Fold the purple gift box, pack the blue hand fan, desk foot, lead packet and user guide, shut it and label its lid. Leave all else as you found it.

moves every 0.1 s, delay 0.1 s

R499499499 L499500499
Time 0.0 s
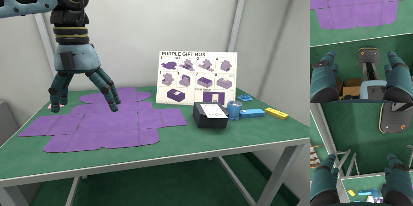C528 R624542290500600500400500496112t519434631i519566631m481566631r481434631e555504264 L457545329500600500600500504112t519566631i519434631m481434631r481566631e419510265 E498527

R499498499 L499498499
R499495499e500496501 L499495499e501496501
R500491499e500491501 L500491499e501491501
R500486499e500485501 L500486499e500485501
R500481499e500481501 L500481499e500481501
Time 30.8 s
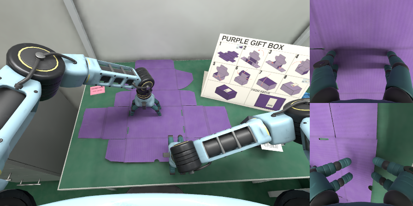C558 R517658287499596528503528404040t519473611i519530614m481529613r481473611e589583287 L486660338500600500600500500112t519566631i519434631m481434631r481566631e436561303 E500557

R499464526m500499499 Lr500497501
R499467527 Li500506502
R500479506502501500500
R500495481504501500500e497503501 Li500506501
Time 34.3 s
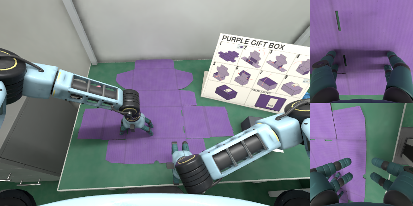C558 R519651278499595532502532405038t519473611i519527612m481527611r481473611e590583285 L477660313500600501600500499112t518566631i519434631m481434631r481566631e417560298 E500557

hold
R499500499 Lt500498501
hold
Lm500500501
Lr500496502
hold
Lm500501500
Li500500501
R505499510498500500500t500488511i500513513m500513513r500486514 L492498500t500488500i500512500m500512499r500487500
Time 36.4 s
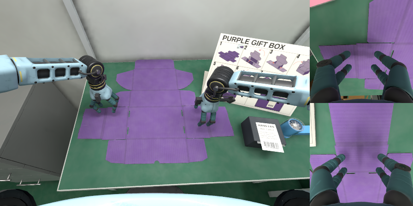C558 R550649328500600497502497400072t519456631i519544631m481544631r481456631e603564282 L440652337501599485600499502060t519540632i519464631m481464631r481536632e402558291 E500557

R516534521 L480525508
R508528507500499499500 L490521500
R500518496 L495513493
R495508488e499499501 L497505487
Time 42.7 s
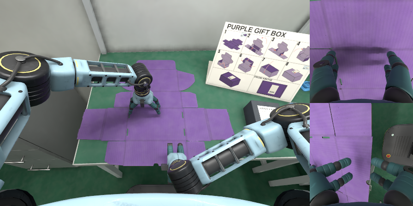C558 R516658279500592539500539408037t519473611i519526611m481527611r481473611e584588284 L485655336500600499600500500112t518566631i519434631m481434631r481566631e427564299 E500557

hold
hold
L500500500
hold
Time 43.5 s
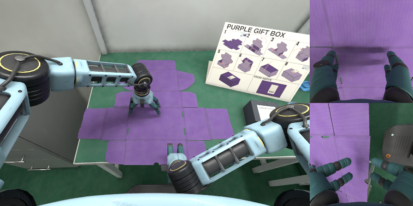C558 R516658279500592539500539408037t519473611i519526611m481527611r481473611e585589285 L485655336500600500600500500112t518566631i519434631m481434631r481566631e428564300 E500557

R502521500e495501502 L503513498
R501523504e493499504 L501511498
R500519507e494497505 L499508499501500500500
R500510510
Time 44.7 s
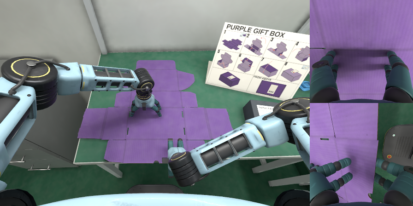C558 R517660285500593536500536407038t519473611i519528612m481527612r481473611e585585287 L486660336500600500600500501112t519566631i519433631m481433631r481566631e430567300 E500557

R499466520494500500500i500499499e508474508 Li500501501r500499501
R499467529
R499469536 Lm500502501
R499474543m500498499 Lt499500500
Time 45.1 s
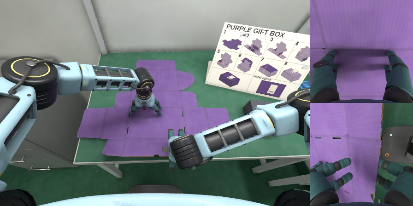C558 R517650291500595530500530405039t519473611i519528612m481528612r481473611e588577290 L486660336500600500600500501112t519566631i519434631m481433631r481567631e430567300 E500557

R499480548501500499500
R499489550504500499500 Li500500499
R499497550507500500500i500498498m500498498
R500505546508500500500e496495504 Li500501500
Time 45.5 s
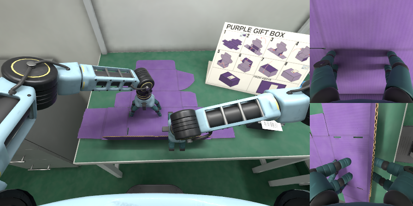C558 R517643304500595530500530405038t519473611i519527612m481528612r481473611e590571291 L486660336500600500600500501112t519566631i519434631m481433631r481567631e430567300 E500557

R500511540508500500500 Lt500499500r500498500
R500515533508500500500
R499517526507500500500 Lm500502500
R500516518506500500500i500501501 Lr500498501
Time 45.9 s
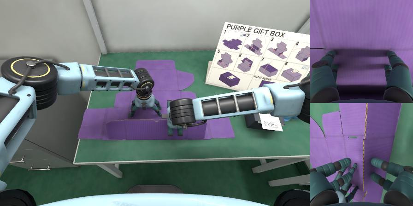C558 R516646320500592539501539408037t519473611i519526610m481527611r481473611e588570292 L486660336500600500600500501112t519566631i519434631m481434631r481566631e430567300 E500557

R500514512504500500500
R500509508 Lm500502501
R500506505i500502502m500501501
R500495497499501500500
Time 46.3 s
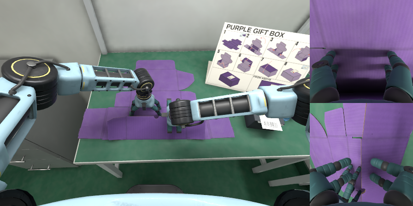C558 R516649324500590543501543410036t519473611i519525609m481525609r481473611e587572293 L486660337500600501600500501112t519566631i519434631m481434631r481567631e430568301 E500557

R500485483496501500500i500503503m500502503 Lt500499501
R500479469493501500500i500504503m500503503 Li500502501
R500479461491500500500
R500485468i500500501m500502502
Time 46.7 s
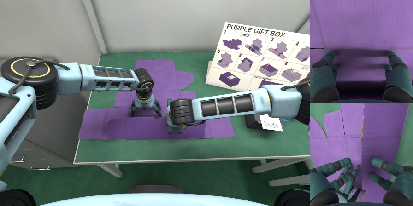C558 R517646320500592540500540408038t519473611i519527612m481526611r481473611e589571292 L486660336500600500600500501112t518566631i519433631m481434631r481566631e430567300 E500557

Ri500499500 Lr500497501
Ri500499499
Lt500499500m500503501
R499500499 Lm500503502
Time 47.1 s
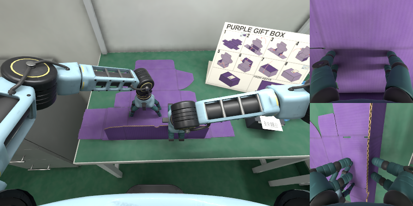C558 R517642313500594535500535406038t519473611i519528612m481528613r481473611e590570291 L486660336500600500600500501112t518566631i519433631m481434631r481566631e430567300 E500557

Ri500499499m500499499
R511501496496500500500t500488511i500515514m500514514r500486514 Li500503502
R533504490490499500500t500477519i500530521m500529520r500475520e530489483
R553507484484498499500t500464516i500543515m500541514r500464516e545483472
R564510479482495499500t500474509i500527507m500527507r500473508 Li500503501
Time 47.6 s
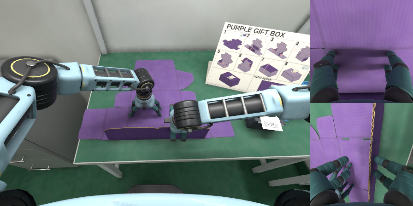C558 R520643311500595531501531405062t519462623i519540624m481541625r481462623e594569289 L486660336500600500600500501112t518566631i519433631m481434631r481566631e430567300 E500557

R566511475483491498500m500513500r500483501 Lm500503501r500498501
R564513471486486498500t500495500i500501500m500501500
R563515468488481498500r500498500
R562516467490479498500i500499500
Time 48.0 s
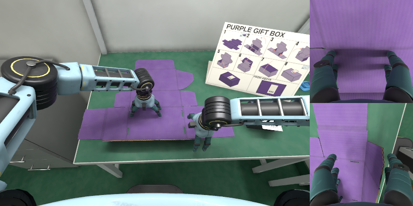C558 R542647303499599513510513401112t519435631i519567631m481567631r481434631e610564276 L486660336500600500600500501112t518566631i519433631m481434631r481566631e430567300 E500557

R558516463490477497500
R551516457491476497500 Li500504501
R536516449492475496500 Lm500503501
R517516442494475496500
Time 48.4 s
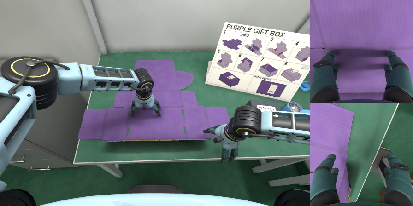C558 R562652291500600501535501406112t519434631i519566631m481566631r481434631e620561257 L486660336500600500600500501112t518566631i519434631m481434631r481566631e430567300 E500557

R491513449496484497500
R464510468499499499500
R446506488501512501500 Lm500503500
R440504501502518502500
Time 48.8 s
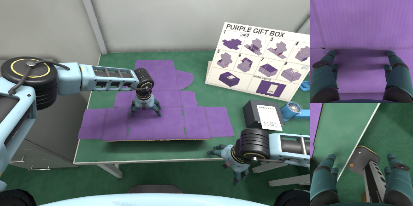C558 R563657275503600496553495415112t519434631i519566631m481566631r481434631e622563253 L486660336500600500600500501112t518566631i519434631m481434631r481566631e430567301 E500557

R457502511502511502500 Lt501500500
R488501522501497501500 Lm500503501
R513500532501482501500
R525500539500472501500 Lr500497501
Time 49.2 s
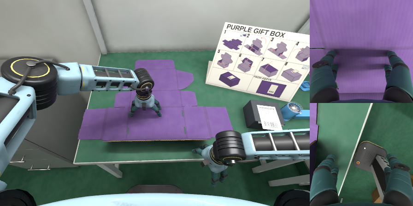C558 R548658277502600498542498409112t519434631i519566631m481566631r481434631e615570266 L486660336500600500600500501112t519566631i519434631m481434630r481566631e430567300 E500557

R524499542500468501500 Lt500499501m500503502
R518499545500466500500
R511497546501465500500e494489515
R504495547501464500500e489492521
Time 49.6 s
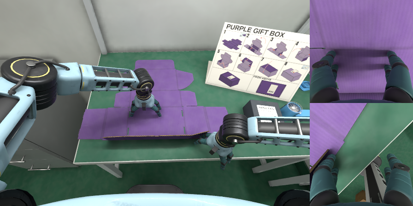C558 R556658291501600498570498429112t519434631i519566631m481566631r481434631e616566266 L486660336500600500600500501112t519566631i519434631m481434631r481566631e430567300 E500557

R496492548501464500500
R489491548500464500500
R482488545500464500500
R476486540501464500500
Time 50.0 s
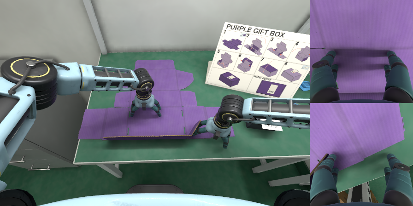C558 R556656307502600499593498463112t518435631i519566631m481566631r481434631e612563273 L486660336500600500600500501112t519566631i519434631m481434631r481566631e430567300 E500557

R470486533501464500500t500498499
R466489525501465500500 Lt500499499
R463494517501467500500t500499500r500497499
R462498510500469500500t500501501r500495499e472499524
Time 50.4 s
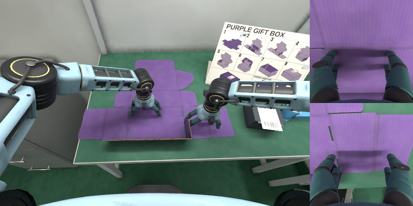C558 R547652319502600500600498505112t518433631i519566631m481566631r481437632e603562283 L486660336500600500600500501112t519566631i519434631m481434631r481566631e429567300 E500557

R464501504500471500500r500495498
R468504498500473500500t500501500r500494498 Lt499500501
R473506495500477500500
R478507493501481501500r500495498
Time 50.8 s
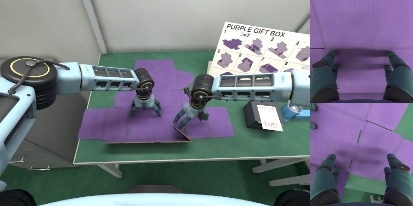C558 R535652321502600500592498539112t518434631i519566631m481566631r481436632e595562290 L486660336500600500600500501112t519566630i519434631m481434631r481566631e430567300 E500557

R485506493500487501500r500496498
R492503495
Lt500499500i500503502
R499500499
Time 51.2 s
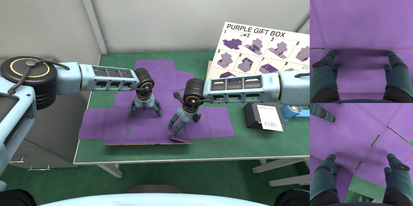C558 R530654319501600501584498554112t518434631i519566631m481566631r481433631e591563292 L486660336500600500600500501112t518566631i519434631m481434631r481566631e430567300 E500557

hold
Rr500499499
R501499500501502500500t500506500i500494500m500494500r500506500 Lt501499500
R511496504501510499500t500512500i500488500m500488500r500513501 Lt501499501i500504501
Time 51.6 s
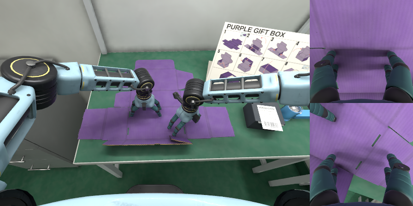C558 R529654319501600501583499555112t518434631i519566631m481566631r481432630e591564292 L486660336500600500600500501112t518566631i519434632m481434631r481566631e430567300 E500557

R523492507500521499500t500512500i500489500r500514501
R535491506500530500500t500511499i500489499m500490499r500513500
R542494501500536500500t500511499i500489499m500490499r500511499 Lr500497502
R543499492500537500500t500512493i500489497m500490499r500511497
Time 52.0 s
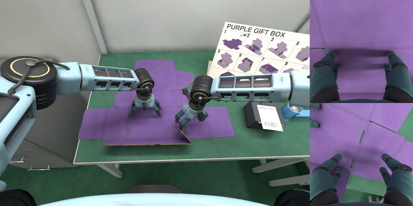C558 R537652321502600501594498534086t519450631i519552631m481553631r481448631e595562289 L486660336500600500600500501112t519566631i519434631m481434631r481566631e430567300 E500557

R542502487500538500500t500514486i500488489m500489491r500512489
R538494492500539500500t500516483i500483483m500487486r500517483
R534484504500543500500t500512487i500485484m500484483r500515484e519491481
R522481524500549500500t500506494i500489488m500487486r500511488e506491495 Lr500497501
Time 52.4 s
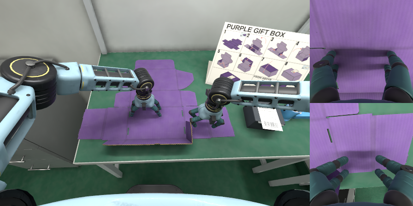C558 R550652318501600500600499495056t519466618i519538623m481540625r481462623e606562281 L486660336500600500600500501112t519566631i519434631m481434631r481566632e430567300 E500557

R510486539500555500500t500503497i500496495m500494494r500505495e492497509
R500491547500560501500t500501499i500498498m500496496r500502498e482502519 Li500503501r500497500
R496495547501562501500t500504498i500495498m500495498r500505498 Lm500503501
R494498541501562500500t500500499i500499499m500499498r500501499 Lt500499500
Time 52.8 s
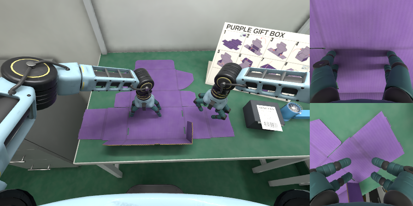C558 R555647330500600499573499432038t519473611i519527612m481528612r481473612e606560281 L486660336500600500600500501112t519566631i519434631m481434631r481566631e430567300 E500557

R493501535501562500500t500499500
R493504530501562500500m500501500 Lr500497501
R493505528501562500500
R493506526500562500500
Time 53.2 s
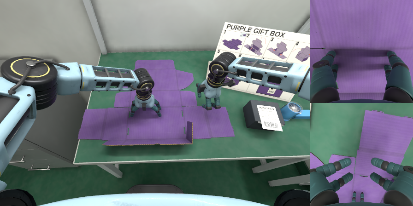C558 R553647342500600500509500400037t519473611i519526611m481527611r481474611e599563287 L486660336500600500600500501112t519566631i519434631m481434631r481566631e430567300 E500557

R492507523499562501500
R491510519498562502500e480509510
R491513515497562504500e481509510
R490514512497562505500
